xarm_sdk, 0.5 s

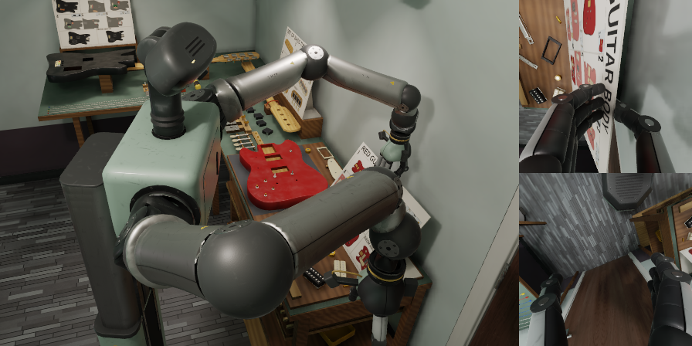R 465 -259 415, 0 -1 -100, 0 100 -1, 126, tips 0 -75 145, 23 74 147, 0 74 147, -23 74 147. L 642 421 266, 1 0 -100, 94 33 1, 3, tips 0 12 145, 23 -10 146, 0 -9 147, -23 -9 147. Base. Camera 282 -774 1122, -4 81 -59, 100 7 2
right.set_servo_cartesian([465.2, -259.3, 415.1, -179.6, 0.1, -179.9])
right.set_gripper_position(850)
right.move_thumb(0.0, -75.3, 145.1)
right.move_index(23.0, 73.7, 146.7)
right.move_middle(0.0, 73.7, 146.7)
right.move_ring(-23.0, 73.7, 146.7)
left.set_servo_cartesian([642.1, 420.8, 266.1, 179.7, 0.1, 109.1])
left.set_gripper_position(21)
left.move_thumb(0.0, 11.5, 144.8)
left.move_index(23.0, -9.5, 146.5)
left.move_middle(0.0, -9.3, 146.8)
left.move_ring(-23.0, -8.8, 146.9)
base.move(0.0, 0.0, 0.0)

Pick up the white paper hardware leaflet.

right.set_servo_cartesian([465.5, -259.1, 415.0, -179.5, 0.1, -179.9])
right.move_index(23.0, 73.6, 146.8)
right.move_middle(0.0, 73.6, 146.8)
right.move_ring(-23.0, 73.6, 146.8)
left.set_servo_cartesian([629.2, 416.4, 275.0, 179.7, 0.1, 109.6])
left.set_gripper_position(0)
left.move_thumb(0.0, -14.5, 128.8)
left.move_index(23.0, 6.5, 139.5)
left.move_middle(0.0, 6.7, 138.8)
left.move_ring(-23.0, 6.2, 138.9)
base.move(0.1, 0.0, 0.0)
